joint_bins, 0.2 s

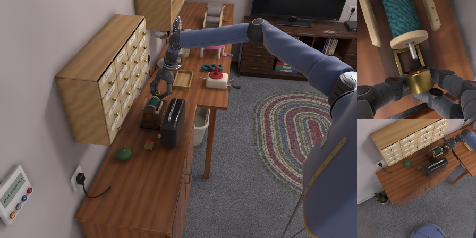R joints 97 51 -112 63 -57 21 119, 986 -564 85, 24 25 -94, 96 -22 19, 10, tips 0 -19 176, 15 21 178, -15 6 174. Torso joints 691. Camera 424 762 1074, 24 -73 -63, -95 -32 0

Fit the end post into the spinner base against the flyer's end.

129 124 126 123 122 132 126 0 128 127 129 128 129 128 128 128 128 125
